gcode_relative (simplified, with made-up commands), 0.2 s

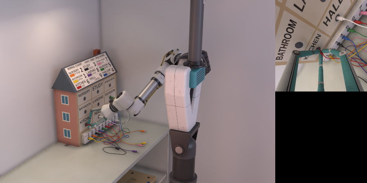R 644 -266 111, 77 -2 -64, -64 1 -77, 6, tips 0 -9 196, 8 4 199, -9 4 199. Base. Camera -472 1439 1011, 41 -85 -33, -90 -43 -1

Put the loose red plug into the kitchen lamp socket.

G91 G1 X-2.1 Y0.1 Z0.0 A0.1 B-1.0 C0.0 S2.4
M100 (thumb) 0.0 -2.7 1.6
M100 (index) 4.7 1.8 3.0
M100 (middle) -4.0 3.3 2.9
